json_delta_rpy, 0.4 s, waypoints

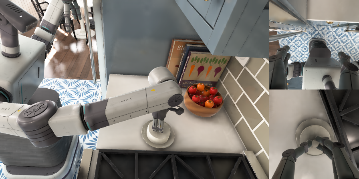R 807 -248 64, 14 -5 -99, -36 -93 0, 7, tips 0 -13 145, 12 11 147, -12 12 146. L 401 104 336, 0 0 -100, 0 -100 0, 126, tips 0 75 145, 12 -74 147, -12 -74 147. Camera 663 -638 622, 5 74 -68, 100 0 7

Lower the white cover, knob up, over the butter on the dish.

{"right": {"position": {"x": -0.3, "y": 0.2, "z": -0.3}, "rotation": {"roll": -0.3, "pitch": -0.5, "yaw": 0.0}, "thumb": {"thumb_x": 0.0, "thumb_y": -1.0, "thumb_z": 0.0}, "index": {"index_x": 0.0, "index_y": 0.5, "index_z": 0.4}}, "left": {"position": {"x": -0.1, "y": 0.7, "z": -0.1}}}
